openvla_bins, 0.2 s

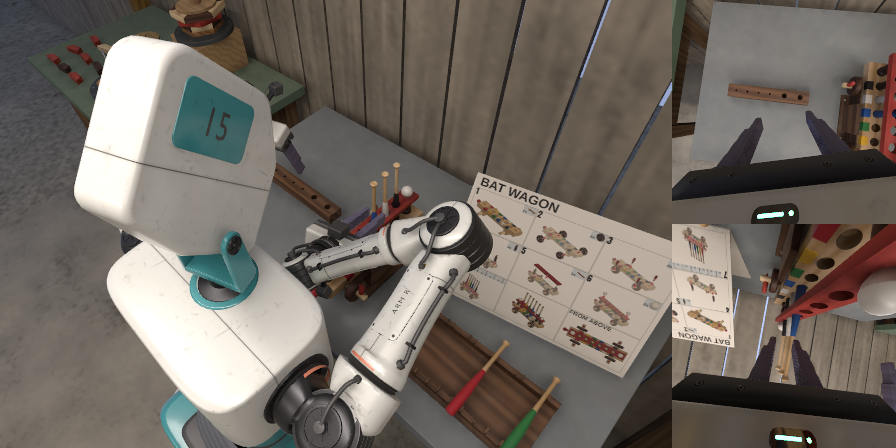R 82 -17 999, 57 -41 71, -82 -36 44, 30. L -129 -155 1125, 25 37 89, 86 34 -39, 80. Base. Camera 987, -9 -64 -76

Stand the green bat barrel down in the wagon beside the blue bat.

151 152 121 107 121 143 59 128 128 128 128 128 128 159 128 128 128
